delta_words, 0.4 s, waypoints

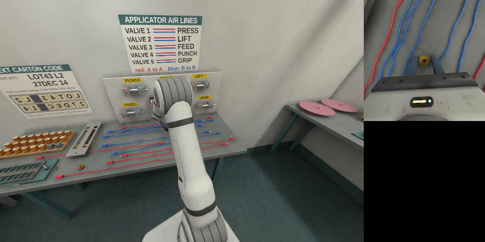R -46 583 653, 40 87 30, 61 -1 -79, 37. Base. Head -29 37. Camera 601, 0 60 80, 100 0 0

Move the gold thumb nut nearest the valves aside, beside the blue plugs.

R right 0 close 36 B500500500
